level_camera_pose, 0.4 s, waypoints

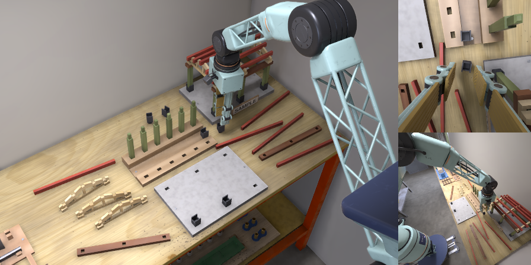R 121 1296 1235, 0 100 -3, -36 2 93, 39. Base. Camera 1379, 2 75 66, 100 -3 0
R530824559500600497464502593039 B500500500

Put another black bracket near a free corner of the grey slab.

R530838559500600500464500593039
